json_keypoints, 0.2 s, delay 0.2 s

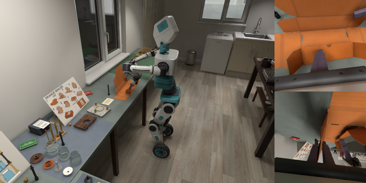R 543 -120 88, 14 85 -50, -99 16 0, 15. L 426 23 30, 44 -18 -88, -5 -98 17, 0. Base. Camera -145 1741 1064, 23 -83 -51, -96 -27 1
{"right": {"points": [526.3, -222.3, 148.5, 560.2, -122.6, 88.3, 525.3, -117.1, 88.2]}, "left": {"points": [372.8, 44.3, 135.1, 425.7, 13.3, 31.4, 426.7, 32.9, 28.0]}, "base": [0.0, 0.0, 0.000]}

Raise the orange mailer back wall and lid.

{"right": {"points": [523.8, -208.4, 134.3, 539.5, -105.5, 73.7, 519.3, -104.0, 74.5]}, "left": {"points": [372.2, 44.6, 127.1, 423.2, 13.6, 22.5, 424.2, 33.5, 19.0]}, "base": [0.0, 0.1, 0.000]}
